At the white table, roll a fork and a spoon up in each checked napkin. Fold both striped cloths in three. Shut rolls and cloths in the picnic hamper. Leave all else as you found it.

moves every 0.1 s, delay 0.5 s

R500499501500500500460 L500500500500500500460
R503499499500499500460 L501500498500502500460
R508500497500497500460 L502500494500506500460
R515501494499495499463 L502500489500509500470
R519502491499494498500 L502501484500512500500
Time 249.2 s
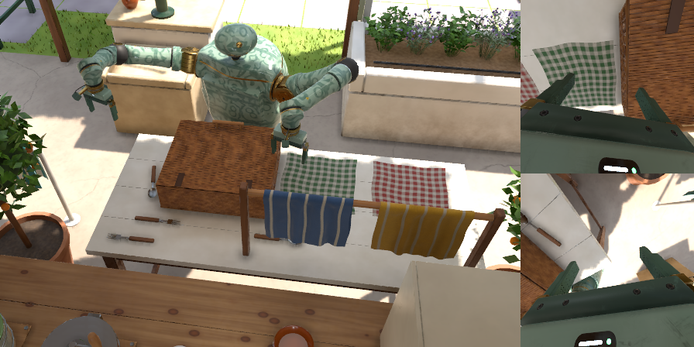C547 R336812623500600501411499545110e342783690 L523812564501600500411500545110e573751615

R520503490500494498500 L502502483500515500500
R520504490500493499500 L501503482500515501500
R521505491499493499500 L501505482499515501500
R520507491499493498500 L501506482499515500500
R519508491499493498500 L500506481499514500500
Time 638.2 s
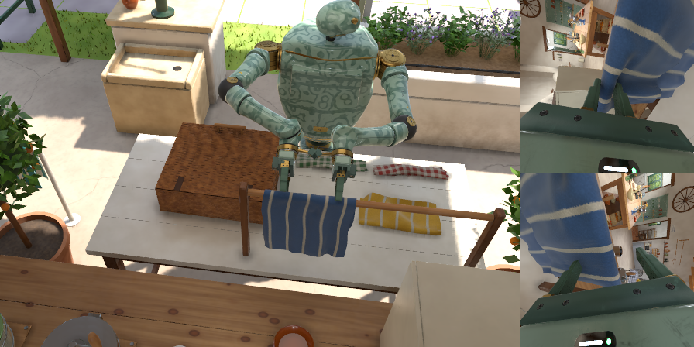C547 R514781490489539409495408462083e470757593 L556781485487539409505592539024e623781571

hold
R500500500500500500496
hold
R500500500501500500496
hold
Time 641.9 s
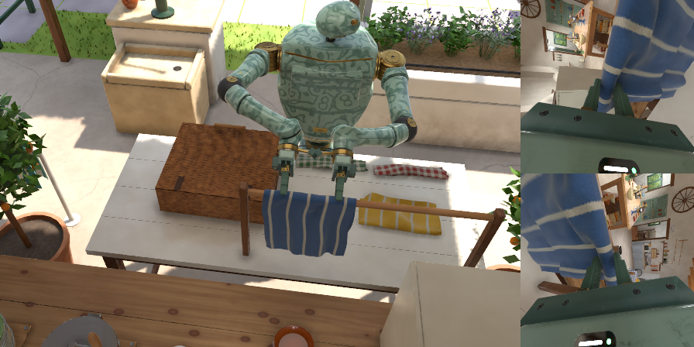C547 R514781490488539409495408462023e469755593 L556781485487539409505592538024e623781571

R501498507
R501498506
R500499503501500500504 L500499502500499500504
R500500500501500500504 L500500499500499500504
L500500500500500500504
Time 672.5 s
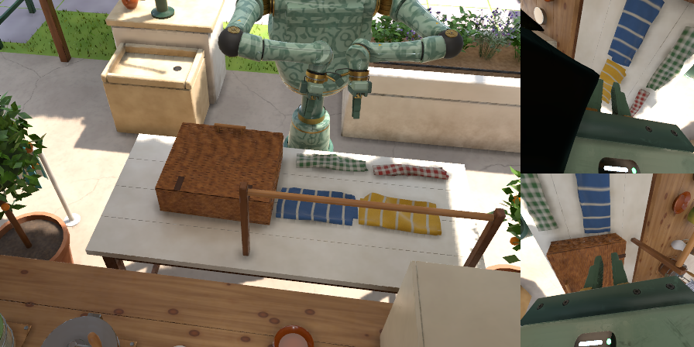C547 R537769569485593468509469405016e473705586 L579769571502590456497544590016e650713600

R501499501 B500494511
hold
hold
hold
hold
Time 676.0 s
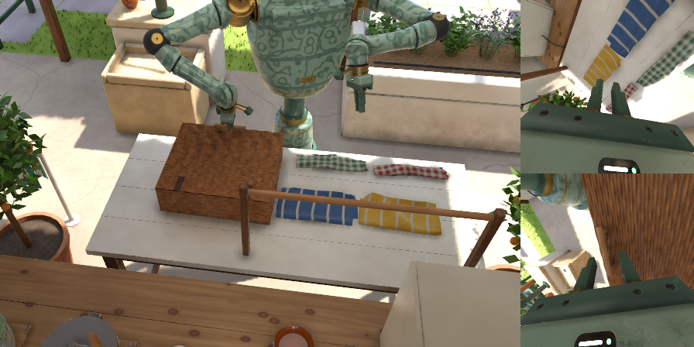C547 R466811610505592538489539408040e407719611 L584769579513590458475544586016e646713624

R500504503
R501509506
R501514509501500501500
R501517511
R501519510
R501519510
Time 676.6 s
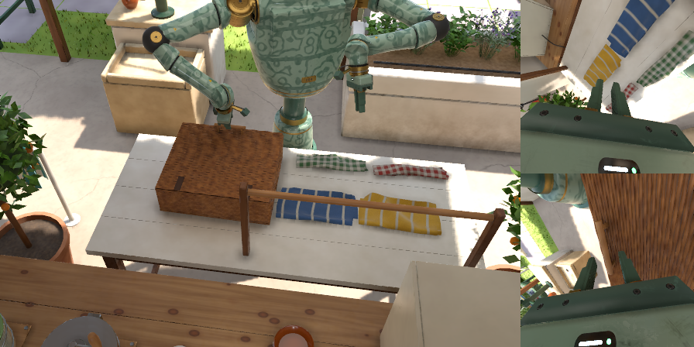C547 R464812611506591540488540409040e406719612 L584769579513590458475544586016e646713624

R501518509e506508493
R501517507
R501513505
R500508504
R501503502
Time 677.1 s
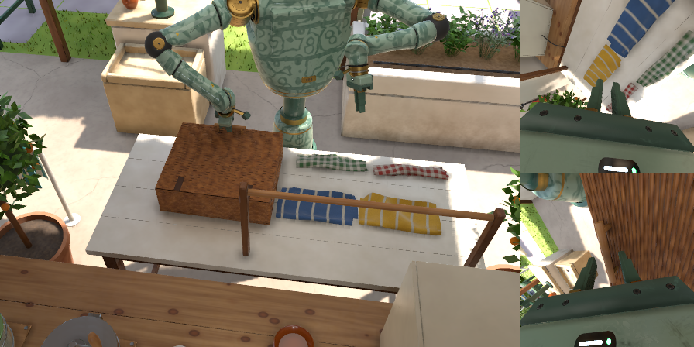C547 R464820616505591541488541410040e408723610 L584769579513590458475544586016e646713624

hold
hold
R500500501500500499495
hold
R500500501500500500495
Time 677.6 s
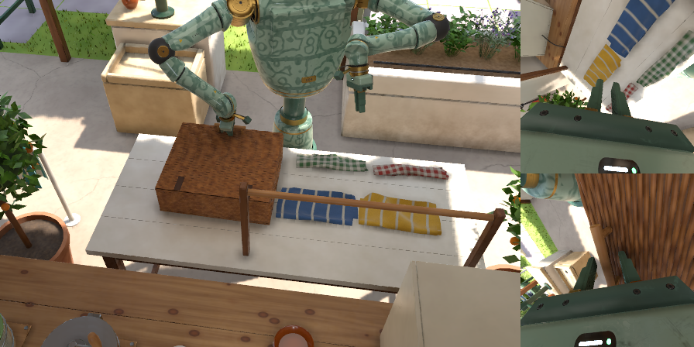C547 R464828620505591541488541410040e411727608 L584769579513590458475544586016e646713624

hold
R500500500500500500495
hold
R500500500500500500495
hold
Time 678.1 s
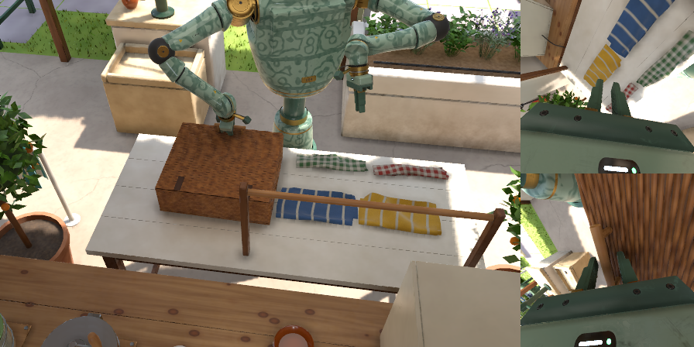C547 R464828620505591540488541409030e410727608 L584769579513590458475544586016e646713624

R500499500500500500495
hold
R500500499500500500495
hold
hold
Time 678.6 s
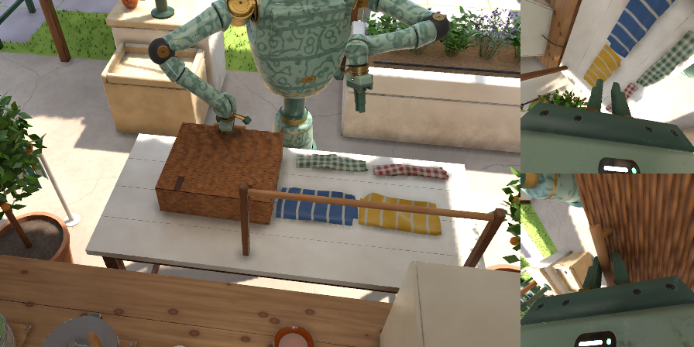C547 R464828620505591540488541409020e411727608 L584769579513590458475544586016e646713624

hold
R500500499500499500496
R500500499500499500505
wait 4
R500494498
R500487497
R500480495499499499500
R500475493
R499473491
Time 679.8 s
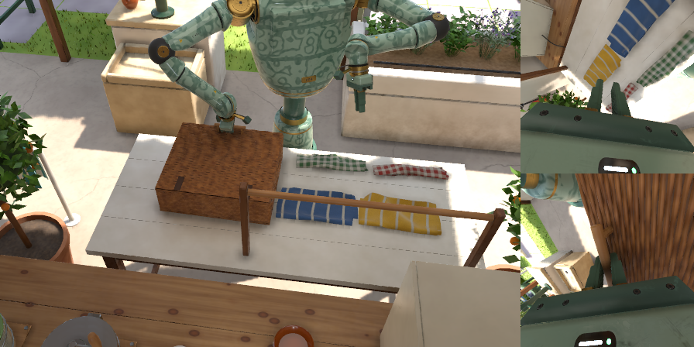C547 R465828620505591541488541410014e411727608 L584769579513590458475544586016e646713624

R499473490
R499474489
R499474488
R498474488
R498475487
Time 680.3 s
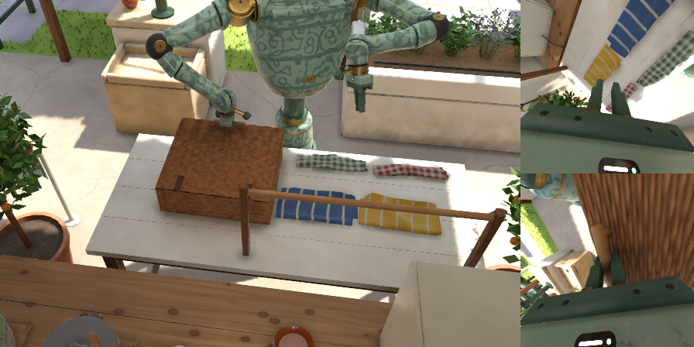C547 R464820619505591541488541410014e408723610 L584769579513590458475544586016e646713624

R498476486499499499500
R498476485
R497476483
R497477482
R497478482
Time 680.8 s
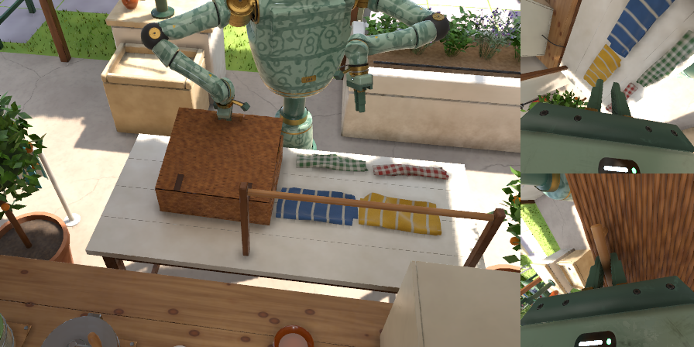C547 R464806614505591541487541410014e405716615 L584769579513590458475544586016e646713624

R497478482
R497480481497499500500
R497483481495499500500
R498487484495499500500
R498492488
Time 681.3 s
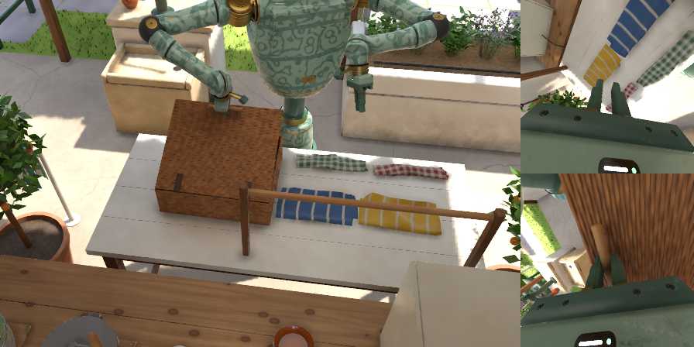C547 R463794608505591541488541410014e403712618 L584769579513590458475544586016e646713624

R499497492498499499500
R499500495
hold
hold
hold
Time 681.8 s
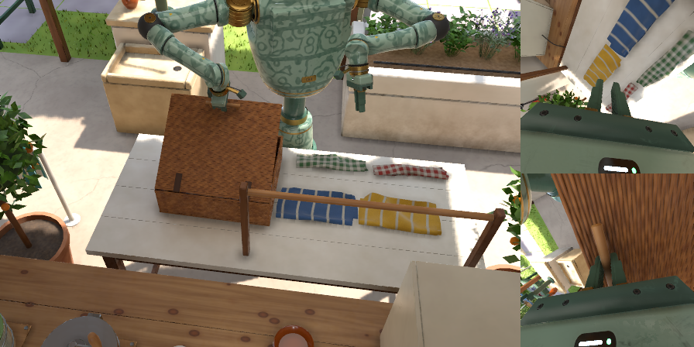C547 R462783599505593538487538408014e403710619 L584769579513590458475544586016e646713624

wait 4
R499497492497499500508
R498491487496499500500
R497487483494499500500
R496484479493500500500
R496484477494500500500
R496485476494499501500
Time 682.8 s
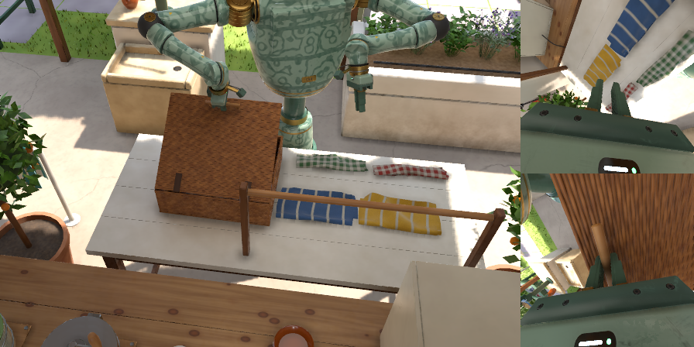C547 R461782598505593537488537408013e403710619 L584769579513590458475544586016e646713624

R495486475494499501500
R495486474494500500500
R495488473494500500500
R495489473494499500500
R495489472494499501500
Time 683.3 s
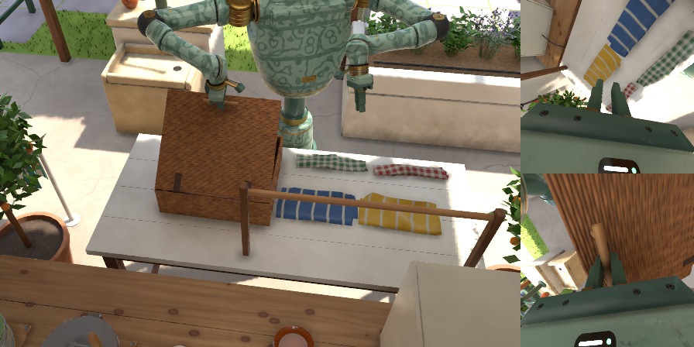C547 R460774591504596529488529405014e402708620 L584769579513590458475544586016e646713624

R495490472494500501500
R496491472494500500500
R496492473494499500500
R496492472494499501500
R496493472495500501500
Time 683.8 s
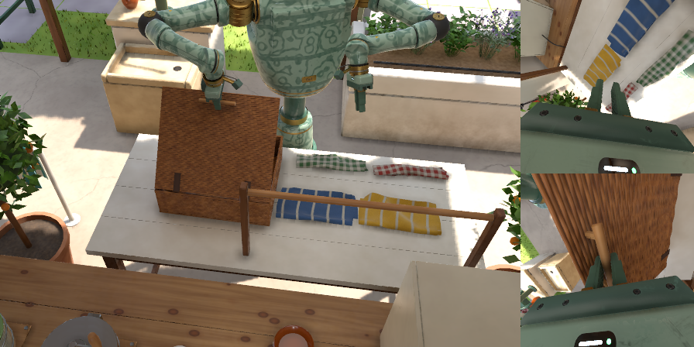C547 R459765579503598520488520403014e403708617 L584769579513590458475544586016e646713624

R496494473495500500500
R496495475495499501500
R497497481496499501500e503497494 Le501500500
R498499487497499500500
R499501493
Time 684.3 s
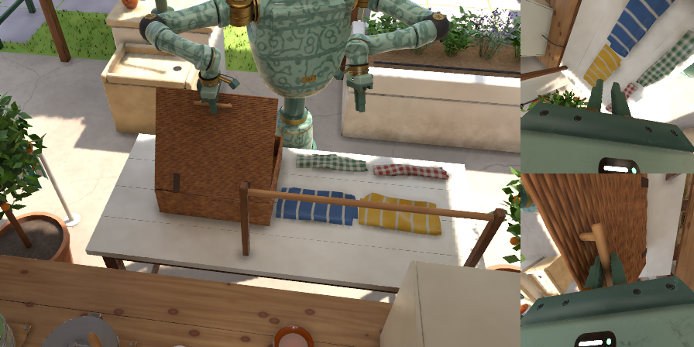C547 R456759565501599510487510401014e406708612 L584769579513590458475544586016e646713624

hold
hold
hold
R499500493500500500500
R498498487
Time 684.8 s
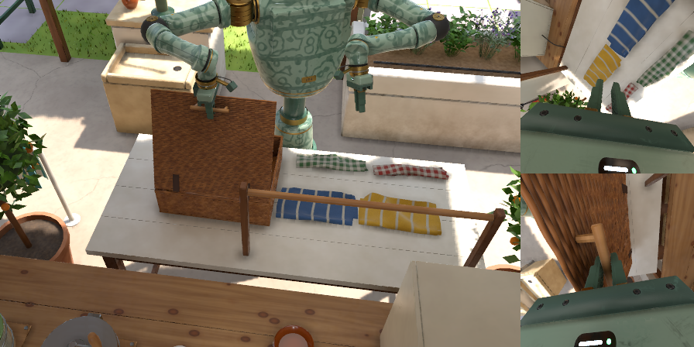C547 R455755555501600503487503401014e408708608 L584769579513590458475544586016e646713624

R497496480499500500500
R496495476
R496495474
R496496474498499500500
R496498475
R496499474498500500500
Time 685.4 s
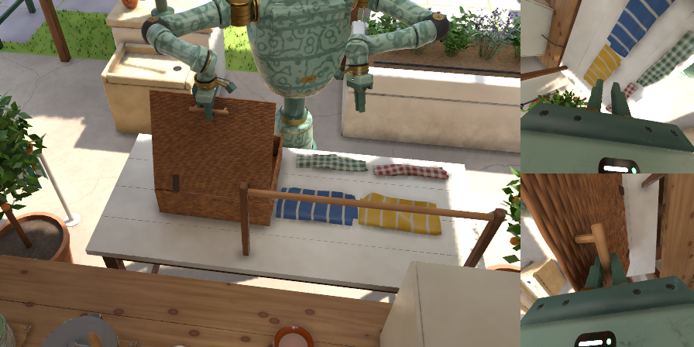C547 R454755551501600503487503401014e409708606 L584769579513590458475544586016e646713624

R496499474
R497500474
R497501475498499500500
R497501477
R498501483
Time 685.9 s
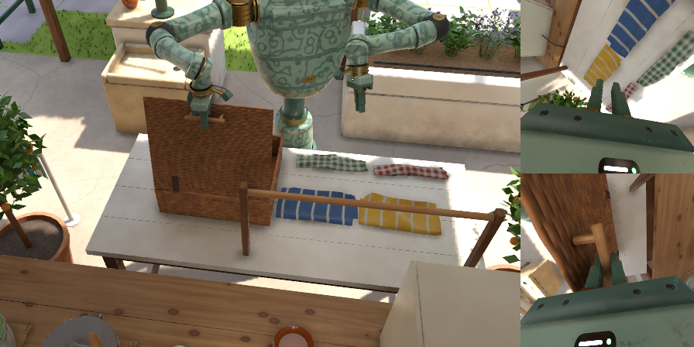C547 R452753538500600502487502401014e414707598 L584769579513590458475544586016e646713624

R499501489
R500500495499500500500
R501500499499500500500
hold
hold
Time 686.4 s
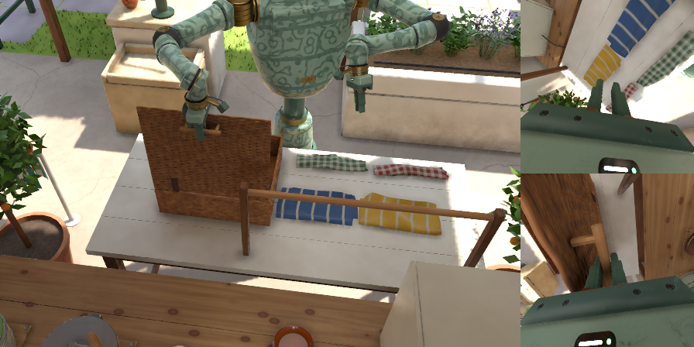C547 R450753524500600500487500401014e421707590 L584769579513590458475544586016e646713624

R501499499
R500499497
R500499495
R501499494499499500500
R501499495
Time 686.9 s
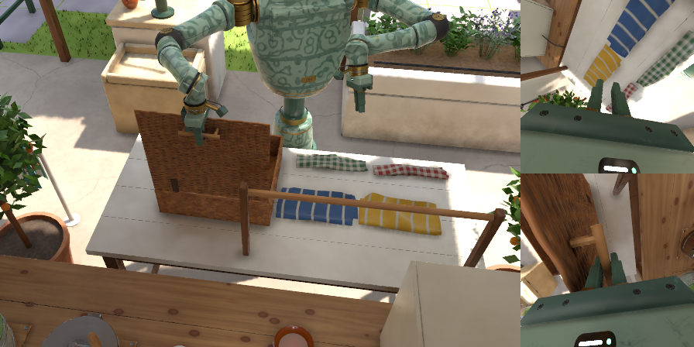C547 R449753521500600499487499401014e423707589 L584769579513590458475544586016e646713624

R501499502500500500500
hold
R501499502
hold
hold
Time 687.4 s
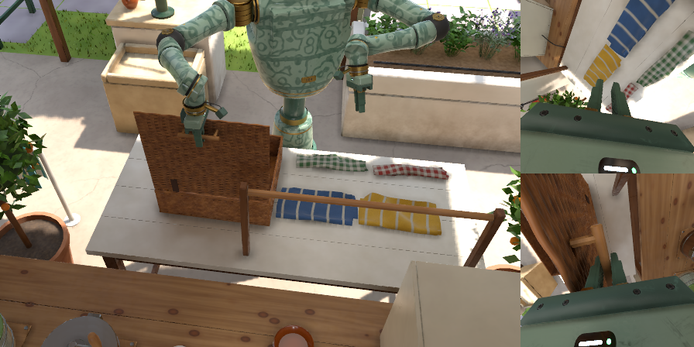C547 R449753519500600499487499401014e424707588 L584769579513590458475544586016e646713624

hold
R501499500500499500510
R501499498500499500508
R500499496
R499500495
R499500495499499500500
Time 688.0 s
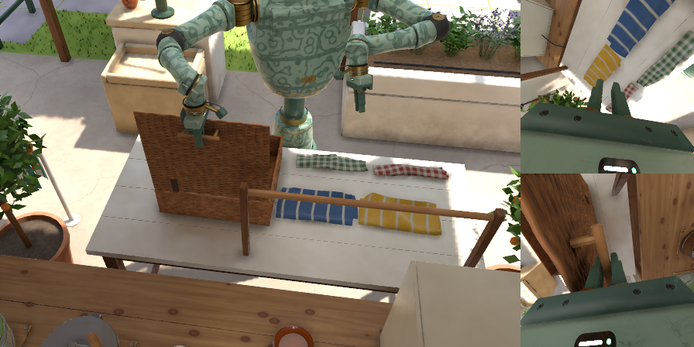C547 R449753519500600499486499401014e424707588 L584769579513590458475544586016e646713624

R499500495
R499500495
R499500495
R499500494
R499501494
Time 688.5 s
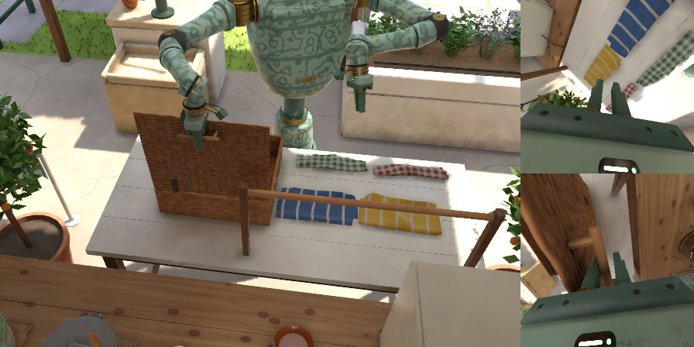C547 R449753517500600499488499401022e425707587 L584769579513590458475544586016e646713624

R499501495
R500501496
R500501495
R499501495
R499501495499500500500
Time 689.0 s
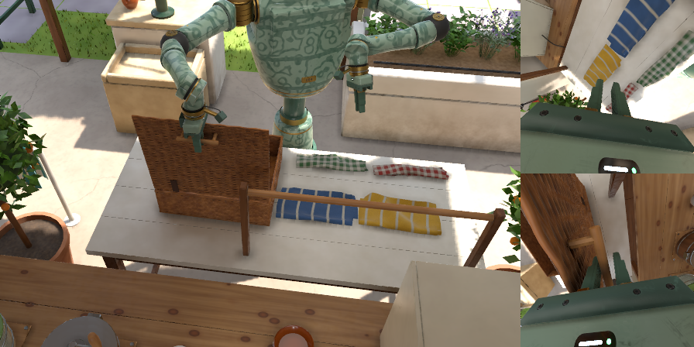C547 R449753514500600498488498401022e428707585 L584769579513590458475544586016e646713624

R499501495
R499501495
R499501495
R500501495
R500501495
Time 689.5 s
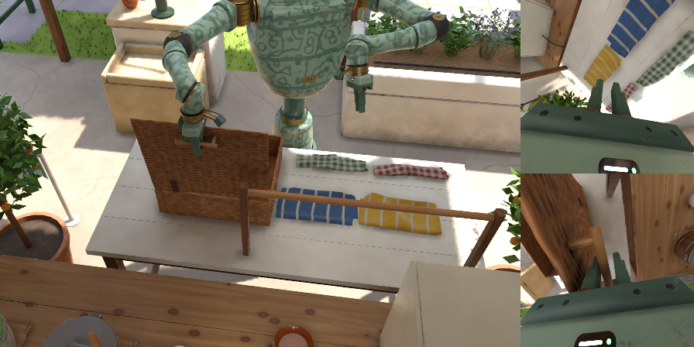C547 R449754511500600498488498401022e430707583 L584769579513590458475544586016e646713624

R499501495
R499501495
R499501495
R500499501
hold
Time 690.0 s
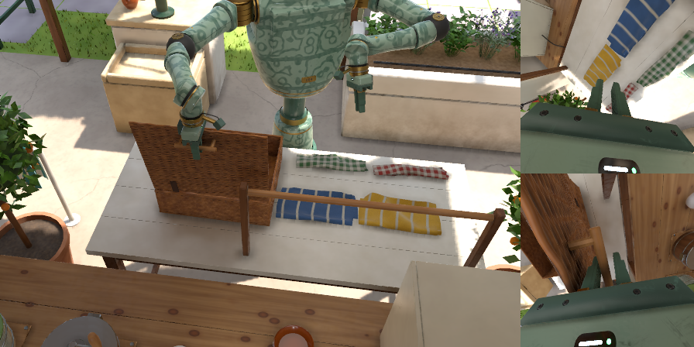C547 R448755509500600497488497401022e433707581 L584769579513590458475544586016e646713624

hold
hold
hold
hold
R500489500
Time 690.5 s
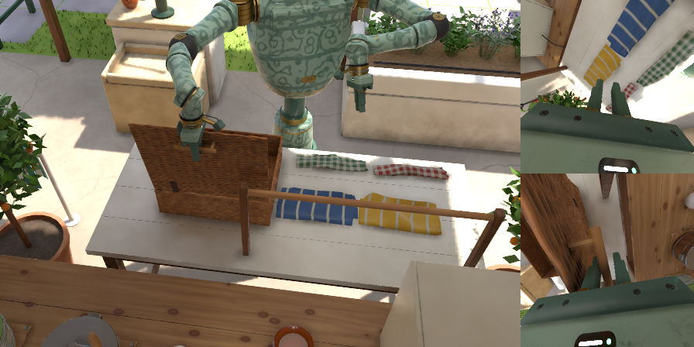C547 R448755508500600497488497401022e435707580 L584769579513590458475544586016e646713624

R500477501
R501465502499500500500
R501457503
R502455505
R504458508
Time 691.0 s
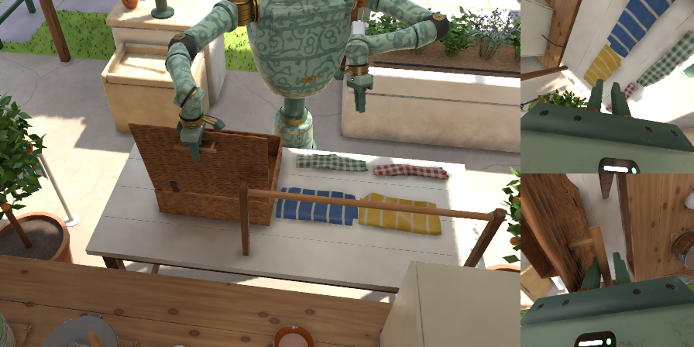C547 R448755507500600498488497401022e434707580 L584769579513590458475544586016e646713624

R511468518
R519480529500499501500
R523492536500497501500
R526500537500497500500
R529504536500497500500
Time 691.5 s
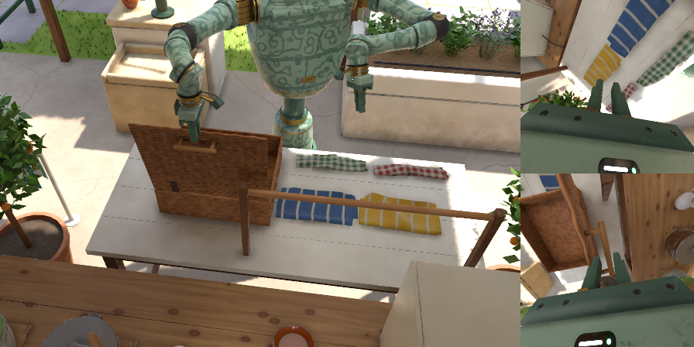C547 R449734509500600496488496401022e435698580 L584769579513590458475544586016e646713624

R531506534500496500500
R533507531499495500500
R534509528499495500500
R536512525499495500500
R538516521500495500500
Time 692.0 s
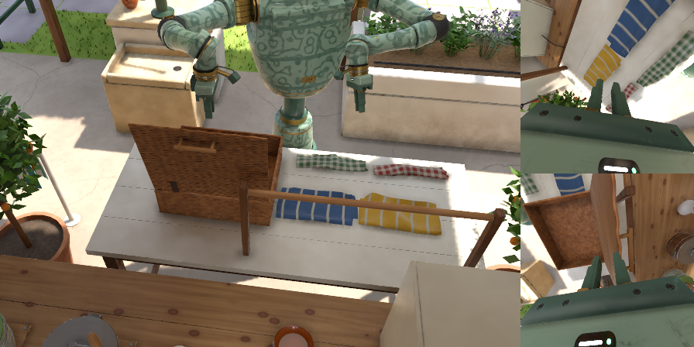C547 R460727525499600495491495400022e427695587 L584769579513590458475544586016e646713624

R538519518500495500500
R538520516499495500500
R538521515499495500500
R537522514499495500500
R536523513499495500500
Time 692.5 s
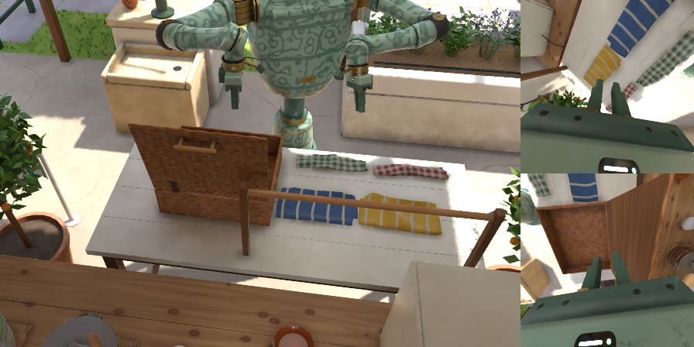C547 R479732540499600492500492400022e425699588 L584769579513590458475544586016e646713624

R536523513499495500500
R536522513499495500500
R537522513499495499500
R536523513499495498500
R536524512499495498500
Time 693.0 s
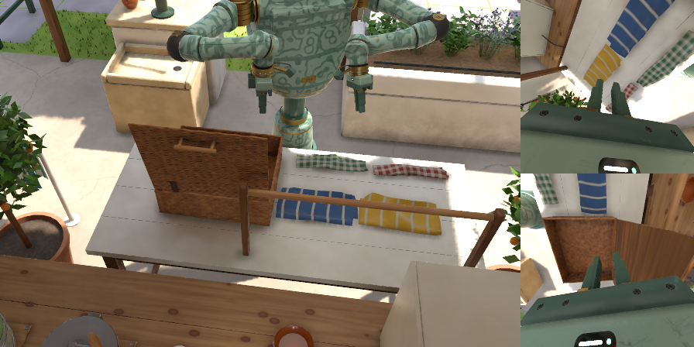C547 R500744548498599490510490401022e434705581 L584769579513590458475544586016e646713624

R535525512499495498500
R535526511499496499500
R534525510499496499500
R531523509499496498500
R522518507499497498500
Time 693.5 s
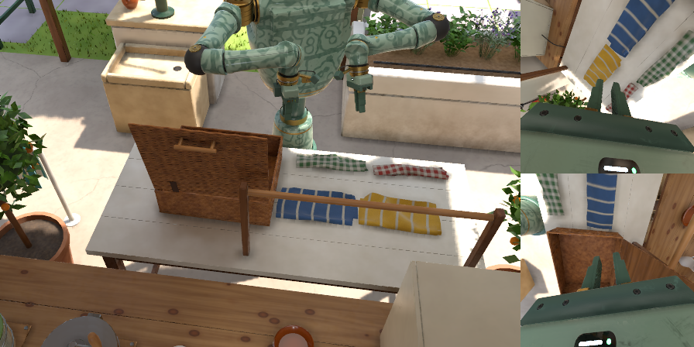C547 R520757555500599488519488403022e447713574 L584769579513590458475544586016e646713624

R514511505499498499500
R506505502
hold
hold
R500499501
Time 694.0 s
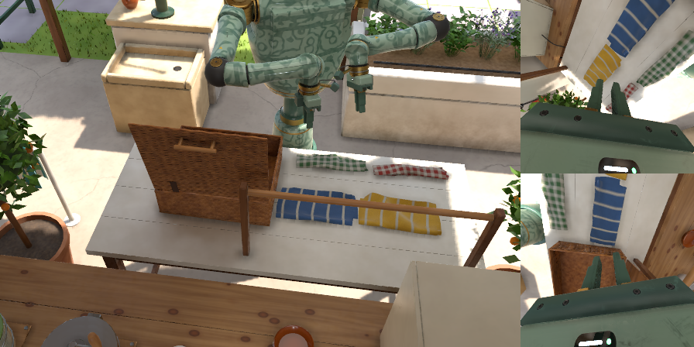C547 R537770560503599487526486404022e463722571 L584769579513590458475544586016e646713624

B500501499
B500505491
B501514477
B502525462
B504533449
B505539439
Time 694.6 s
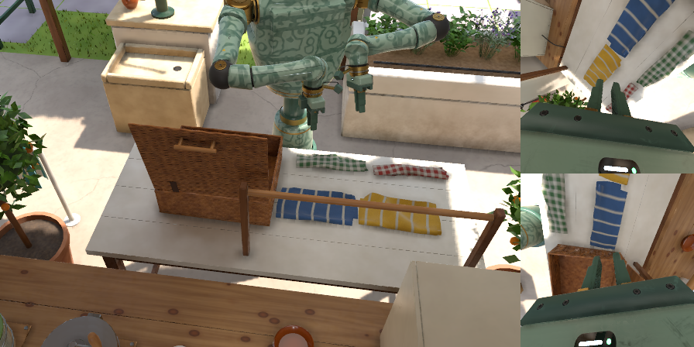C547 R540773561504599486528485405022e466724571 L584769579513590458475544586016e646713624

B505542433
B505543431
B505541435
B504537442
B503529453
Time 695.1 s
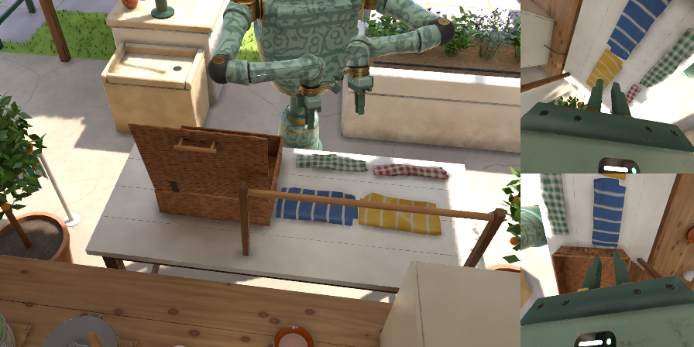C547 R538773562502599485517485403022e465724580 L583769576508590457485544588016e650713614

B502520467
B501511483
hold
hold
hold
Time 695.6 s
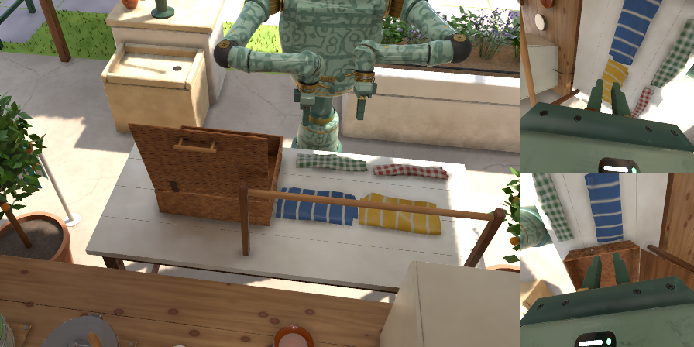C547 R535773566499599485495485401022e468724602 L582769569498590456505544590016e655713589

hold
hold
hold
hold
hold
